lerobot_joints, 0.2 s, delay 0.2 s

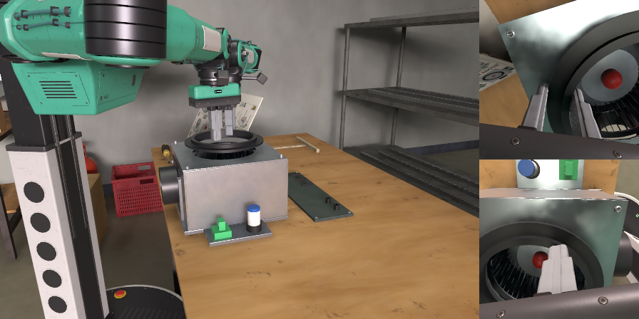R joints 89 37 -95 127 -95 86 143, 426 -109 225, 0 -1 -100, -80 -60 1, 0. L joints 75 31 -85 123 78 -94 -89, 426 65 197, 0 -1 -100, 0 -100 1, 26. Torso joints 712. Base. Camera 637 -953 439, -17 94 -30, 98 17 -3
{"right_j1.pos": 88.8, "right_j2.pos": 37.1, "right_j3.pos": -95.2, "right_j4.pos": 126.9, "right_j5.pos": -94.6, "right_j6.pos": 86.4, "right_j7.pos": 143.1, "right_grip.pos": 0, "left_j1.pos": 74.7, "left_j2.pos": 30.5, "left_j3.pos": -84.8, "left_j4.pos": 123.1, "left_j5.pos": 77.5, "left_j6.pos": -94.4, "left_j7.pos": -88.6, "left_grip.pos": 24, "t1.pos": 711.8, "forward.pos": 0.0, "left.pos": 0.0, "turn_left.pos": 0.0}

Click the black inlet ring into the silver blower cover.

{"right_j1.pos": 88.7, "right_j2.pos": 37.1, "right_j3.pos": -95.2, "right_j4.pos": 126.9, "right_j5.pos": -94.7, "right_j6.pos": 86.4, "right_j7.pos": 143.1, "right_grip.pos": 0, "left_j1.pos": 74.5, "left_j2.pos": 30.5, "left_j3.pos": -85.0, "left_j4.pos": 123.0, "left_j5.pos": 77.3, "left_j6.pos": -94.2, "left_j7.pos": -88.7, "left_grip.pos": 0, "t1.pos": 711.9, "forward.pos": 0.0, "left.pos": 0.0, "turn_left.pos": 0.0}
